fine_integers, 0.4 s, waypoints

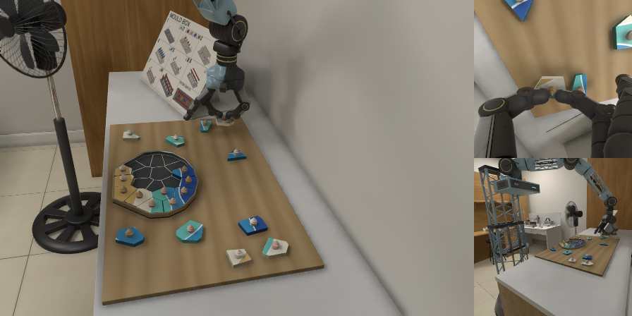R 784 385 67, 0 1 -100, -90 43 1, 8, tips 0 -18 158, 30 111 167, 0 13 160, -30 112 168. Base. Camera 441 -645 615, 30 78 -54, 94 -32 6
78372,38491,6671,-16749,26495,164,771,0,-1792,15806,3034,11110,16732,0,1309,16027,-3034,11172,16764,0,0,0

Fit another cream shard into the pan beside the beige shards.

69726,31828,7087,-10323,29667,158,0,0,-1490,15620,3034,11203,16672,0,986,15828,-3034,11663,16358,9,0,0
